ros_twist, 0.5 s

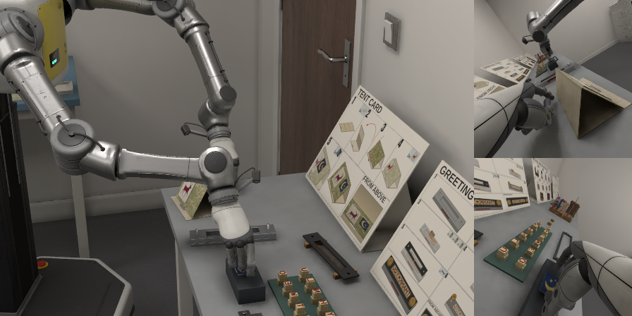R 720 -661 51, 13 1 -99, 30 -95 3, 25, tips 15 22 123, 17 79 124, 7 47 77, -11 44 68. L 620 -229 11, 2 -22 -98, -41 89 -21, 0, tips 27 -85 103, 31 -119 131, 5 -44 70, -11 -41 63. Base. Camera 832 -2085 969, -8 91 -42, 100 9 -1

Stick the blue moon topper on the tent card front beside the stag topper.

right_twist: {linear: {x: 0.000, y: 0.000, z: 0.012}, angular: {x: 0.00, y: 0.24, z: 0.00}}
right_gripper: {position: 0.023}
right_thumb: {thumb_x: 0.001, thumb_y: 0.001, thumb_z: -0.001}
right_index: {index_x: 0.001, index_y: -0.002, index_z: 0.000}
right_middle: {middle_x: 0.001, middle_y: 0.000, middle_z: 0.001}
right_ring: {ring_x: 0.000, ring_y: 0.000, ring_z: 0.000}
left_twist: {linear: {x: 0.000, y: 0.000, z: 0.000}, angular: {x: 0.00, y: 0.00, z: 0.00}}
left_gripper: {position: 0.000}
left_thumb: {thumb_x: 0.000, thumb_y: 0.000, thumb_z: 0.000}
left_index: {index_x: 0.000, index_y: 0.000, index_z: 0.000}
left_middle: {middle_x: 0.000, middle_y: 0.000, middle_z: 0.000}
left_ring: {ring_x: 0.000, ring_y: 0.000, ring_z: 0.000}
cmd_vel: {linear: {x: 0.000, y: 0.000}, angular: {z: 0.000}}
